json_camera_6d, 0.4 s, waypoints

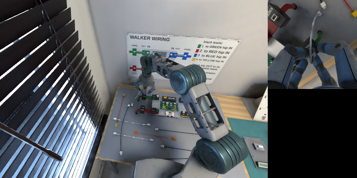R 78 17 894, 0 67 75, 15 -74 66, 2, tips 0 -13 157, 28 0 160, 0 9 157, -29 0 159. Base. Camera 804, 0 -66 -75
{"arm": {"position": [0.078, 0.017, 0.894], "rotation": [-0.989, -0.113, 0.096, 0.148, -0.738, 0.659], "gripper": 0.002, "thumb": [0.000, -0.013, 0.157], "index": [0.028, 0.000, 0.160], "middle": [0.000, 0.009, 0.157], "ring": [-0.029, 0.000, 0.159]}, "base": [0.000, 0.000, 0.000]}

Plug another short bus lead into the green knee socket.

{"arm": {"position": [0.079, 0.018, 0.897], "rotation": [-0.989, -0.109, 0.101, 0.148, -0.745, 0.650], "gripper": 0.000, "thumb": [0.000, 0.008, 0.145], "index": [0.029, 0.000, 0.160], "middle": [0.000, -0.023, 0.133], "ring": [-0.029, 0.000, 0.159]}, "base": [0.000, 0.000, 0.000]}
